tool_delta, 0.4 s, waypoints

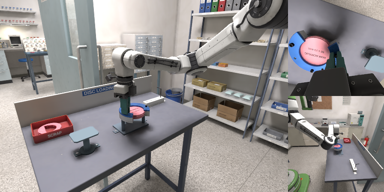R -74 320 651, 0 100 0, -39 0 -92, 8. Base. Camera 441, 1 36 93, 100 -2 0

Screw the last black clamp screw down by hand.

R501500500500500601493 B500500500
